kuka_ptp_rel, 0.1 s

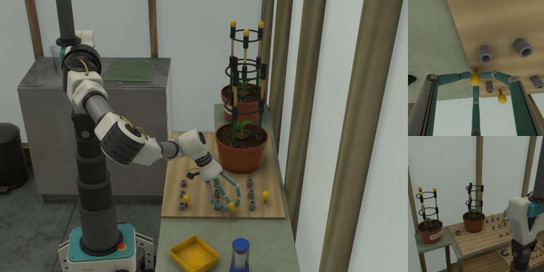R joints 81 71 -122 124 27 -59 38, 526 -364 852, 46 -15 -88, 69 68 24, 24, tips 0 -20 199, 14 8 199, -16 9 199. Torso joints 423. Base. Camera 255 -1845 2074, 10 85 -52, 99 -11 0

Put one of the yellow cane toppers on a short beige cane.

PTP_REL {A1 0.57, A2 0.40, A3 0.24, A4 0.65, A5 0.68, A6 -0.50, A7 -0.57}
GRIP(8.2)
